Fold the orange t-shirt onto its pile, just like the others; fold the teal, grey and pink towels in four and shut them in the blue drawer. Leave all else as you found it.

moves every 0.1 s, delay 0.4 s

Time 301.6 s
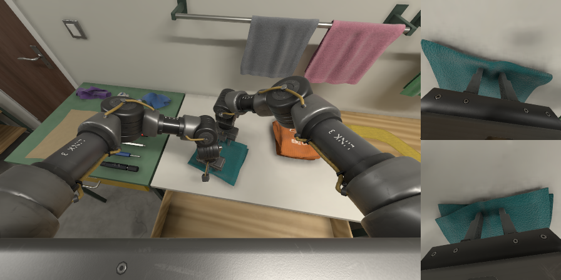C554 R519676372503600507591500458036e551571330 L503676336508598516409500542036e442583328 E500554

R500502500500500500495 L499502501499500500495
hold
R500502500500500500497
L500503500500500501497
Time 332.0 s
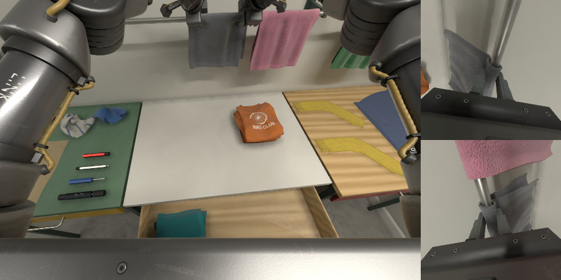C554 R530562440480560578507580440023e568523329 L488562435502560580493420560023e456521326 E500554

R501496494 L501496494
R501495493 L501495493
R501495493 L501495493
R500495493 L501495493
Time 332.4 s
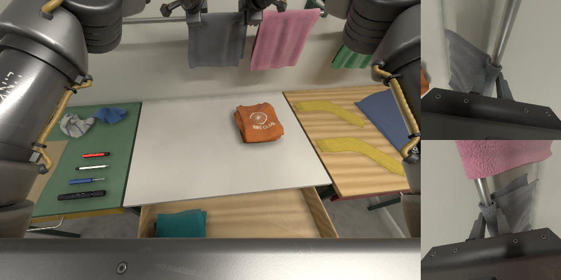C554 R530562439480560578507580440023e569522328 L488562435502560580493420560023e455521325 E500554

R500496493 L501495494
R500496494 L501496494
R500496494 L502496494
R500496494 L502495493
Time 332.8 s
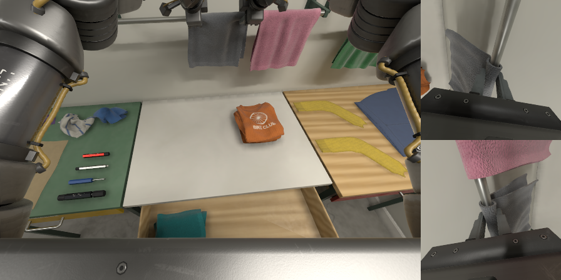C554 R531561438480560577507580440023e570521327 L488561433502560580493421560023e454519325 E500554

R500495493500500500506 L502495493
R501495493 L502495493500500500500
R501495493 L501495493
R501496493 L502494492
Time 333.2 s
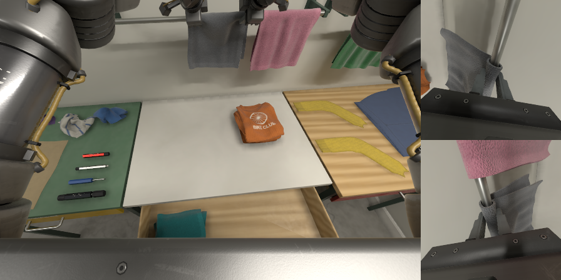C554 R531561438480560578507580440023e571520327 L488561433502560580493420560023e453518325 E500554

R501496493
R500496494500500500506 L501496494
R500498496499499500506 L500499497500500500496e500495499
R500499498499499500506 L500499498
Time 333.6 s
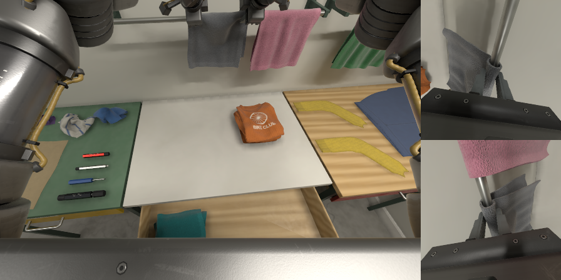C554 R531560437480560577507580440023e573520326 L488560432502560580493420560023e453518324 E500554

R500498498500500500506 L500498497500500500496
R501498497500500500506 L500497497500500500496
R500498497500500500506 L500497497500500500496
R500499499500500500506
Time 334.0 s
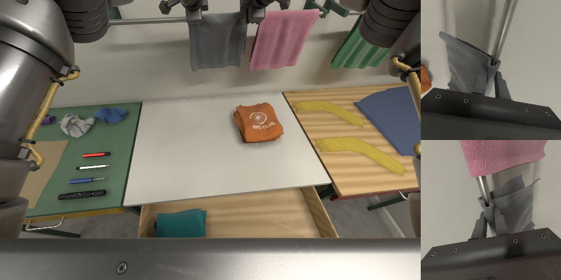C554 R531558436480560577507580440016e574519327 L488559431502560580493420560016e452516325 E500554

R500500500500500500506 L500500500500500500497
R500500501500500500506 L500501501
L500501501500500500497
R500499500500500500506
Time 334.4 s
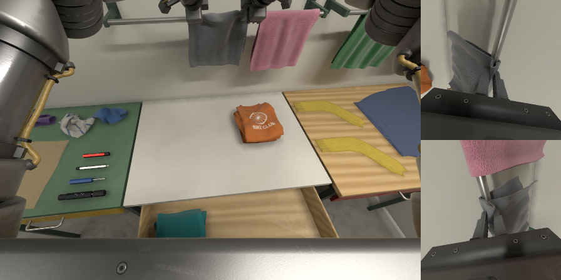C554 R531558435480560577507580440012e575518326 L488558430502560580493420560010e451514325 E500554

hold
L500500500
hold
L500500500500500500506
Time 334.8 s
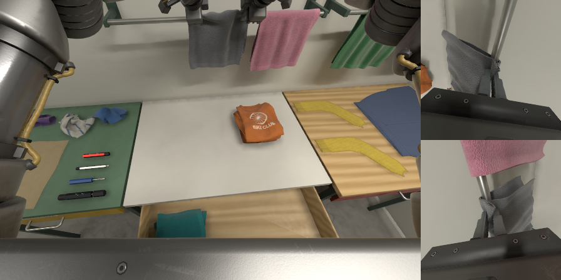C554 R531558435480560577507580440012e575518326 L488558430502560580493420560005e451514324 E500554

hold
hold
hold
hold
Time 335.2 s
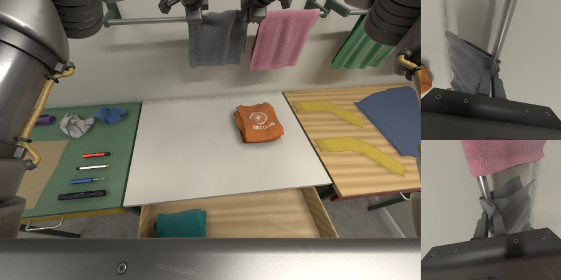C554 R531558435480560577507579440012e575518326 L488558430502560580493420560005e451514324 E500554

hold
hold
hold
hold
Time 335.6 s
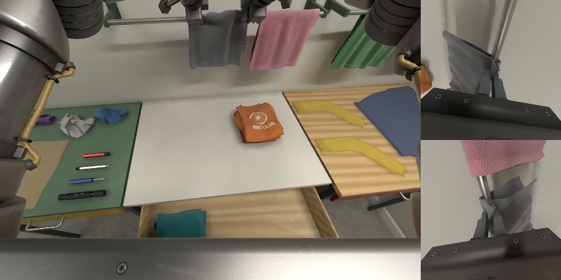C554 R531558435480560577507580440012e575518326 L488558430502560580493420560006e451514324 E500554

hold
hold
hold
hold
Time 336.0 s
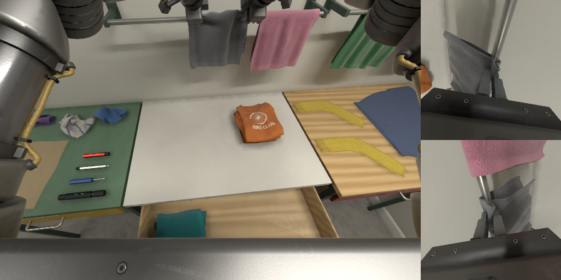C554 R531558435480560577507580440012e575518326 L488558430502560580493420560006e451514324 E500554

hold
hold
hold
hold
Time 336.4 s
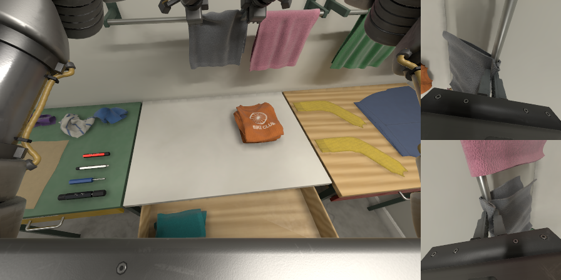C554 R531558435480560577507580440012e575518326 L488558430502560580493420560006e451514324 E500554

hold
hold
hold
hold
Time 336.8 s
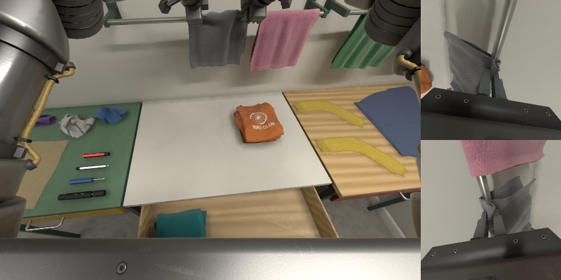C554 R531558435480560577507580440012e575518326 L488558430502560580493420560006e451514324 E500554

R501488491500500500490 L501488491500500500490
R502477483 L502476483
R503469476e516473486 L503468476
R503470473 L503470473
R503473472 L503474473
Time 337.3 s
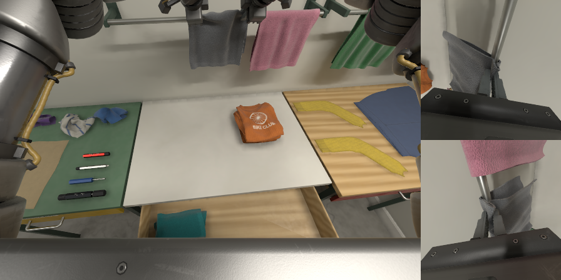C554 R531558435480560577507580440012e575518326 L488558430502560580493420560006e451514324 E500554

R503478474 L503478474
R503483473499500500500 L503482474499500500500
R504485472498500500500 L504484472498500500500
R503484467497500500500 L503485469497500500500e493479486
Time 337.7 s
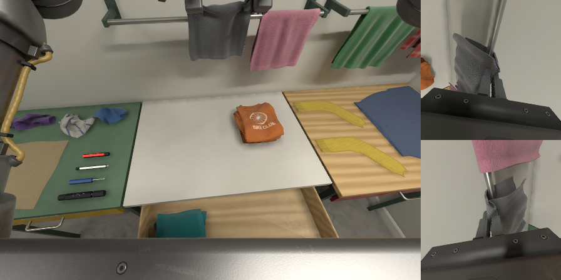C554 R532548427480560577507580440005e581509322 L489548422502560580493420560005e447506321 E500554

R503484463497500499500 L503484466497500500500
R503485463497500499500 L502486465497500500500
R502489466497500499500 L502489467497500499500
R501493473497500500500 L501493471497500499500
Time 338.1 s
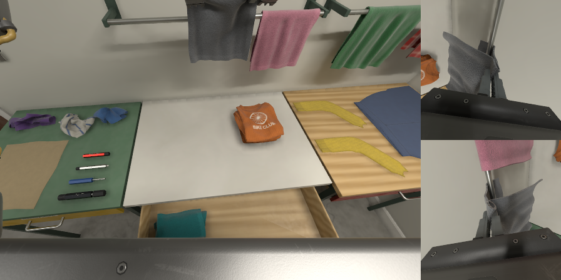C554 R533540416480561577507579439005e588503316 L491540411502561579493421561005e443498316 E500554

R499497479497500500500 L500496476497500500500
R497502485496498499500e503493493 L498502479496498500500
R494507488496496499500 L496506480496496499500e497490491
R490513489496495499500 L492513479496495498500e495489490
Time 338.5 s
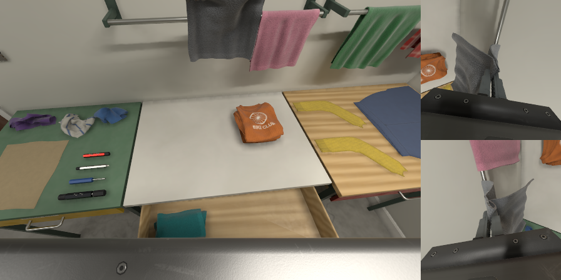C554 R535535403480563575507577437005e594497311 L492535398502563577493423563005e440491312 E500554

R487518490496495499500 L489518479496496498500e493489489
R485523490496495499500 L485524480496496499500e491492492
R482527491496495499500 L483528482496496499500e489497497
R482530492496495499500 L482530485496495498500
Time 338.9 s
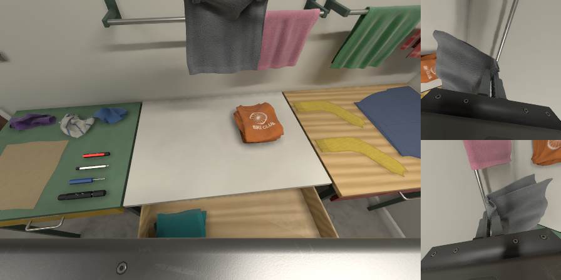C554 R533535395479567571510574434005e596494308 L491535389501567575491426566005e438487308 E500554

R482532493496495499500 L483531486495495498500
R482531495496495499500 L484531489495495498500
R483530495496495499500 L485530492496496499500
R484529496496496499500 L485530495496496499500
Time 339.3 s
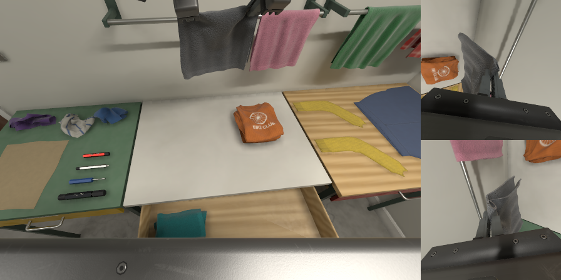C554 R528543391475570567515571431005e595497310 L486543381498570572486429569005e434484305 E500554

R486529497496496499500 L485529496496497498500
R486528499496497498500 L486529498496497498500e490511509
R486529499497497498500 L487529498497497498500
R486530500497497498500 L487530498497497498500
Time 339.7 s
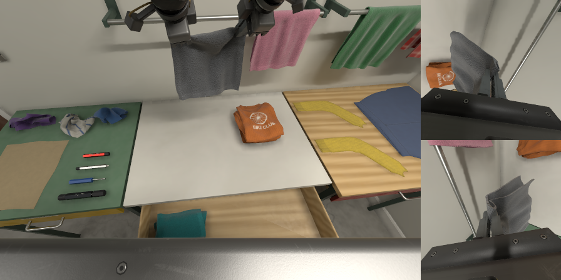C554 R522554389472574562520567429005e592502315 L480554377496573568480433571005e429487308 E500554

R487531500497497499500e488513509 L487530498497497498500
R486531501496497499500 L487532498496497498500
R486531502497497498500 L487532499496497498500
R486533503497496498500 L487532499497497498500
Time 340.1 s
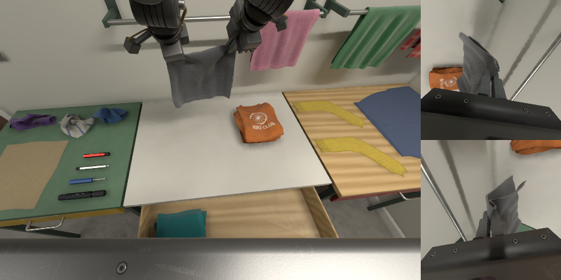C554 R515568388471578556525563426005e588508319 L474568376494577563475437574005e425492312 E500554

R486534504497497498500 L487533499497497498500
R487535504496497499500 L487534499497497498500
R487534505497497499500 L488535500497497498500
R486536506497497499500 L488536500497497498500
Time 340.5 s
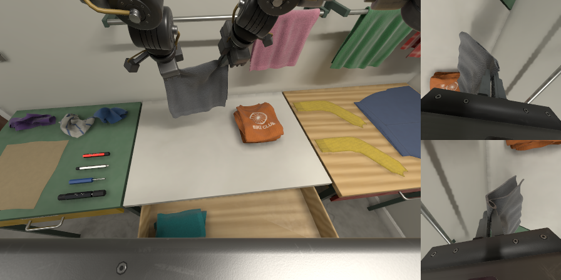C554 R510580389470581551529559425005e583513323 L469580375494580560470441576005e421499316 E500554

R486536508497497498500 L488537501496497498500
R486536509497497498500e477521507 L488537502496497498500
R486537509497497498500e476522506 L488538502497497498500
R487538510497497499500e476525506 L488538503497498498500
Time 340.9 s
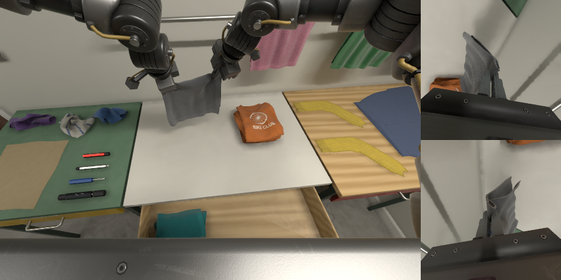C554 R504593391470583546533555423005e577522327 L464593375493582556466445576005e417508320 E500554

R488536510497497499500 L489536503497498499500
R493524507498498499500 L493524502498498499500
R497510502
hold
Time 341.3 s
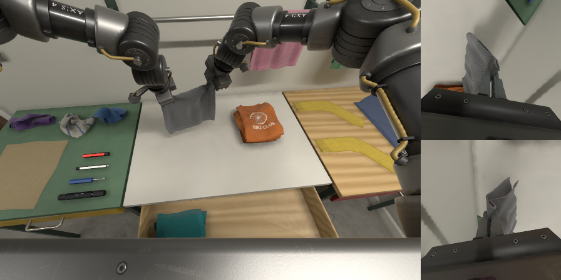C554 R499608394470586542538551423005e568531331 L459608376493585552462450577005e414518324 E500554

hold
hold
hold
hold
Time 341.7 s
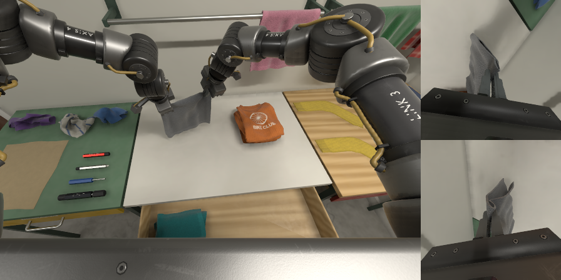C554 R496618397470587538540548422005e562538331 L456618376493587549459452578005e412525326 E500554

L499500501
hold
hold
hold
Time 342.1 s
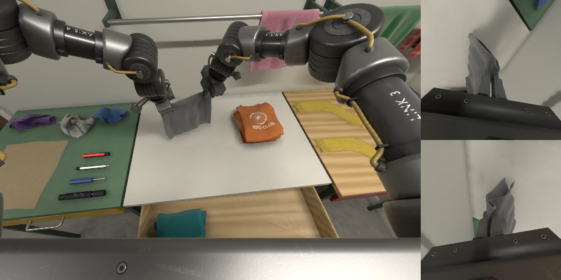C554 R495618397470587538540548422005e561538332 L456618376493587550459452578005e411525327 E500554

hold
hold
hold
hold
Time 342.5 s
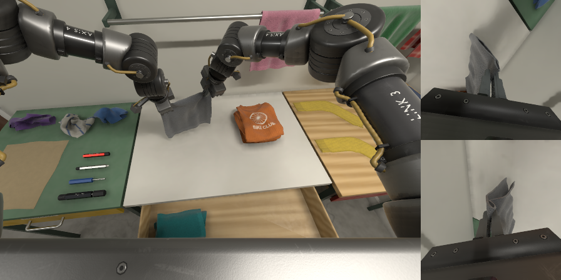C554 R495618397470587538540548422005e562538332 L456618377493587550459452578005e411525326 E500554

hold
hold
hold
hold
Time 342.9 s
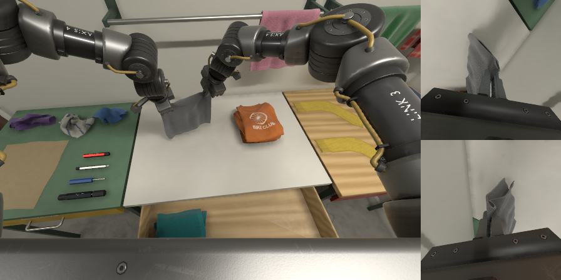C554 R495618397470587538540548422005e562538332 L456618376493587550459452578005e411525326 E500554

hold
hold
hold
hold
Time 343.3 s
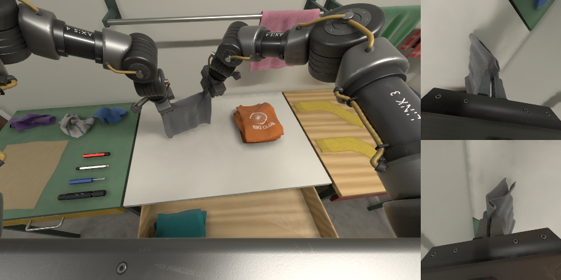C554 R495618397470587538540548422005e562538332 L456618377493587550459452578005e411525326 E500554

hold
hold
hold
hold
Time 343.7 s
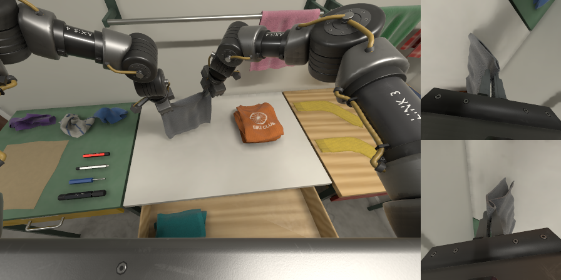C554 R495618397470587538540548422005e562538332 L456618376493587550459452578005e411525326 E500554

hold
hold
hold
hold
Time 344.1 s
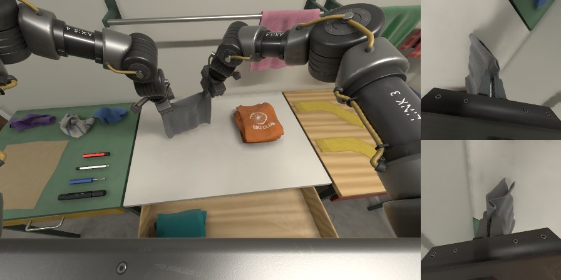C554 R495618397470587538540548422005e562538332 L456618376493587550459452578005e411525326 E500554

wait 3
R501508498 L501508498
R502516495 L502516496
R504522493 L503522493
R505521492 L505520492
R506519490 L506520489
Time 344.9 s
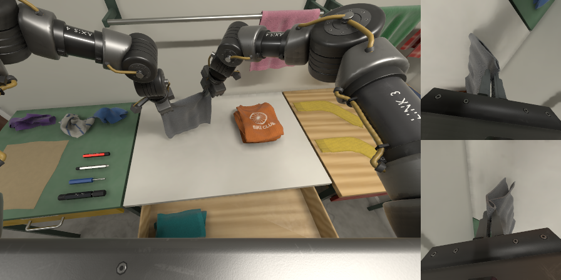C554 R495618397470587538540548422005e562538332 L456618376493587550459452578005e411525326 E500554

R507518487 L507518487
R508516483 L508517483501500500500e513510505
R510517481 L510516481e516508505
R511517479501500501500 L512517479
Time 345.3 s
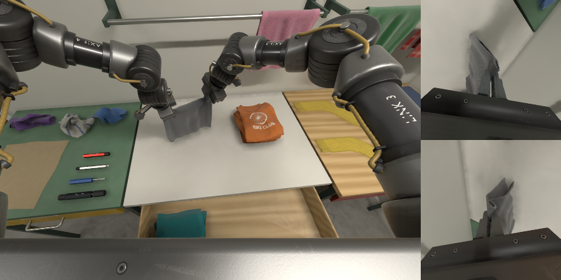C554 R497625395470587538540548422005e564542332 L457625374493587550459452578005e413530328 E500554

R512517478 L511517478500500501500
R512517478e517506499 L511517478
R511517479 L511517479
R511518479500499500500 L511518479
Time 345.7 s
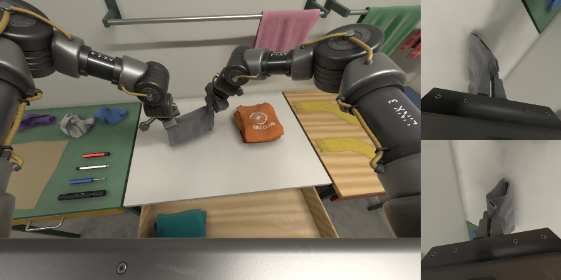C554 R499631390470587539540548422005e569546333 L459631369493586550459451577005e417534330 E500554

R510519479 L510519480501500500500
R510520480501500500500 L510520480
R511520481 L511520480
R511521481 L510520480
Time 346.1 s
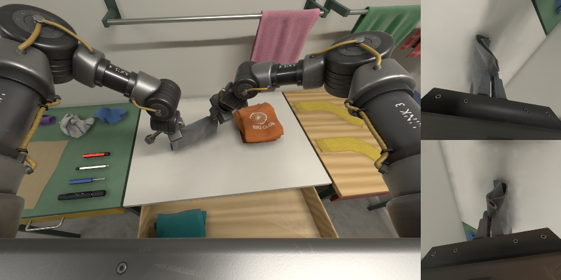C554 R503638381469587540540550423005e576549332 L464638361492586551460451577005e423539332 E500554

R510521480 L510521480501499500500e526519502
R510521479500499500500e511513497 L510521481e527518499
R511521480501500501500e511514496 L511521480501500501500
R511522480e511515496 L511521480
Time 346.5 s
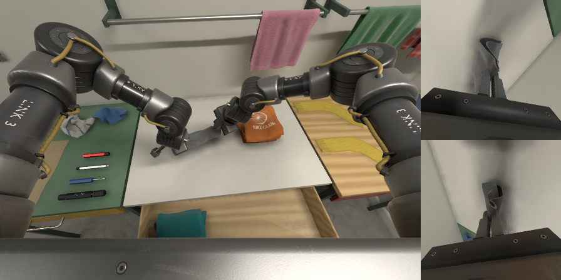C554 R508647372469586541540550423005e582554331 L468647352492585552460450577005e431546333 E500554

R511524479 L511524478
R511524479 L511525478
R511524479 L511524479
R510522480501499500500 L510522480
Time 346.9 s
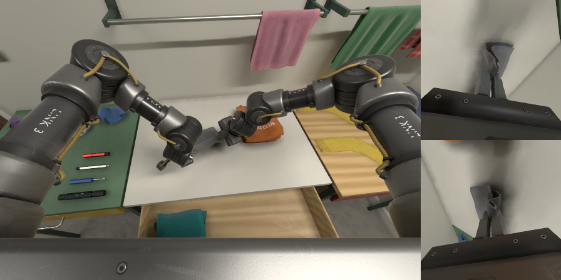C554 R512655365468586541540551424005e586560330 L473655345492585553460449576005e441554333 E500554

R509519482e512520492 L509519482501500500500
R508515485e514522490 L508515484
R507513486 L507512486
R505509488 L506509489
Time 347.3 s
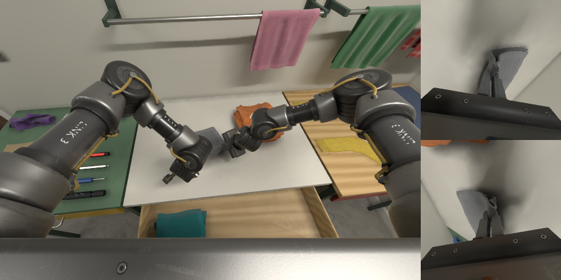C554 R517664356468585541539552424005e591567328 L477664336491584553461448576005e451564331 E500554

R505507490 L504507491
L502504494
hold
L500500500
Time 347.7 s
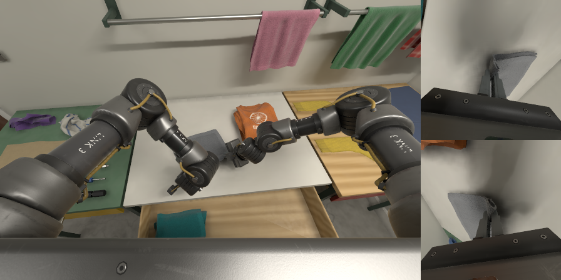C554 R520671350468585542539552425005e596575325 L480671330492584554461448576005e458572328 E500554

hold
hold
R499500502499500500510 L499499502499500500510
R498499504499500499517 L498499504499500500517
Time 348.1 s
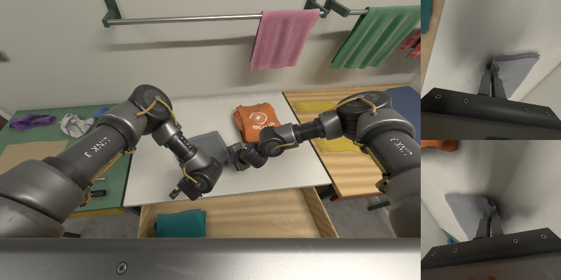C554 R521673348468585542539552425005e597577324 L481673327491584554461448576005e460575327 E500554

R497498504499500499500 L497498505499500499500
R497496502498500499513 L498497503498500499500
R500492500495500498500 L500491500495500497500
R502486498493500496500 L502486496492500496500
R502481495491500495500 L502481496491500495500
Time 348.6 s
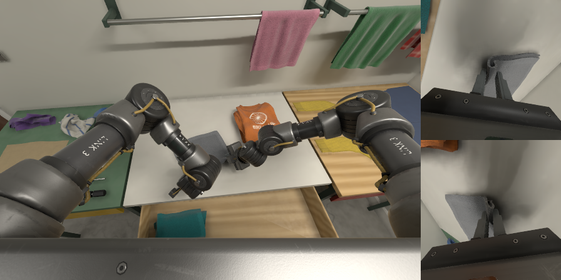C554 R521673349468585541540552424017e597576324 L481673328491584553461448576022e459574327 E500554

R501479495490501495500 L501480496491501495504
R502480497491506496500 L499480501491505496500e469475506
R502483500492511497504 L496483506492510498506
R501486503493514498500 L492486515493514499500
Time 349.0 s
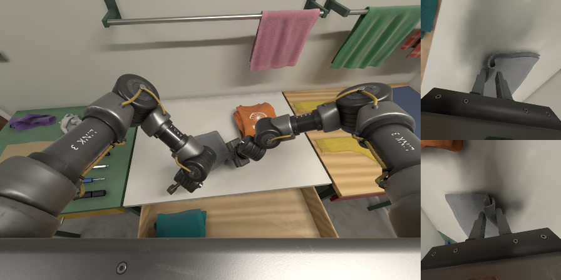C554 R521670349470588536541546421024e594572326 L481670328494588548459454579022e453570330 E500554

R499486505493514499506 L489487522493515499500
R498487506493514499500 L485487530493515499500
R498488506493514498500 L483488532493514498503
R498490506494514498500e485490504 L482489535494514499500
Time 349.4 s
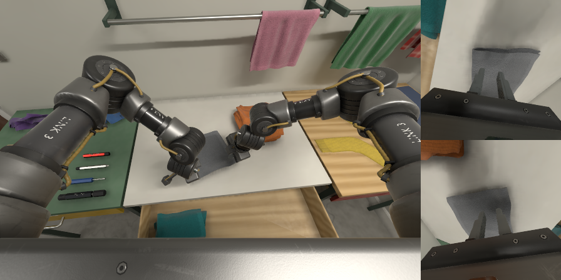C554 R522661348478594527535533412024e591564329 L480662329502593536465467588028e441560333 E500554

R498492505494515498503e485491504 L484491534494515499500
R498494503493515499500e486494503 L488493531494515499500
R499496502493515499500 L491496526493515499503
R498498501495515501500 L495497524495516502500
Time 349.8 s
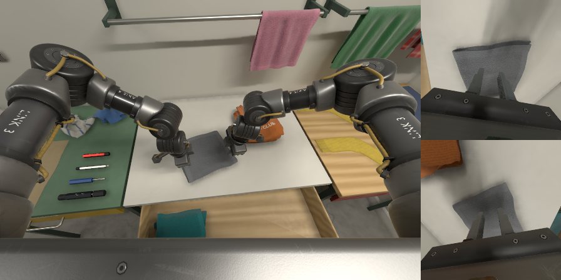C554 R521656350485596521518524405030e586560330 L475657340510596526482476595031e421554332 E500554

R496500499497516502503 L497499522498517504500
R495500497498517503500 L499500520500517505500
R495500496498518503500 L500500518500517506503e513501504
R493500495498518503500 L500500518499518506500
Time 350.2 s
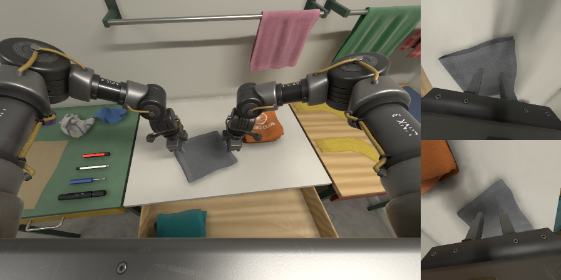C554 R520654351490598515498515401033e581558331 L470655352515598514502485599034e411550330 E500554

R491500494498518503500 L501500518499518506500
R490500493498518504500 L502500519499518505500
R489500492498518504504 L505500517499517505500
R490500490498518503500 L507499516500517506500
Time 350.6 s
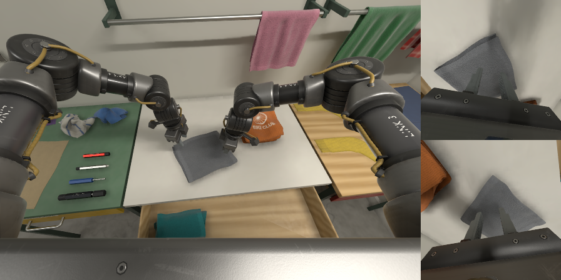C554 R518654350489598515474512404036e580560331 L470654360511599510526487596037e416549331 E500554

R488499489498517503505e491502501 L508499516500518506504
R488499489499517503500 L509499516500518506500e528506502
R487500488498518503500 L510500515499518506505e528512501
R486500486498518503500 L512501513499517506500e529514500
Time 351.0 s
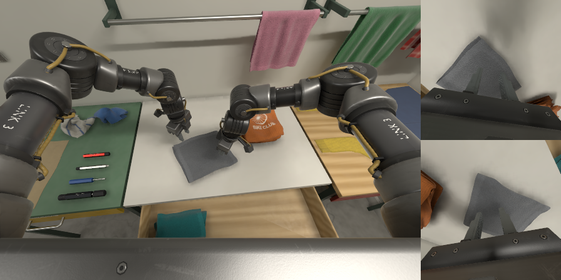C554 R514655347489598515450507413036e579563331 L471655367506600506549492587037e425549332 E500554

R487500486498517503500 L512501512499516505500e530510498
R492499491499511502500 L509499507500511503500e519506500
Le508500500
L500502499
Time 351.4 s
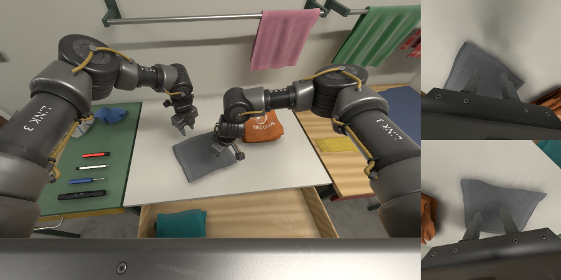C554 R509653343488598515431503428041e575563332 L474653373499600505569497572042e436550333 E500554

hold
hold
R493517498499505500506 L508517496501505500505e505515500
R487533496499511500511 L515533493501511501510e512531496
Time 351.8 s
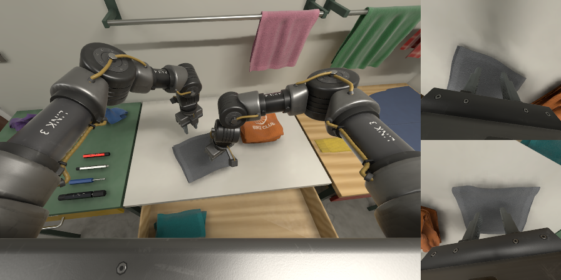C554 R506655340488598515422500437041e571566332 L477655376496600504578500563042e444554333 E500554

R485540495498514499500 L516541491501515501500e515534495
R489533498499514499500 L510534495501513501500
R494526498499509499500 L506526497501509500500
R498520498 L503520498
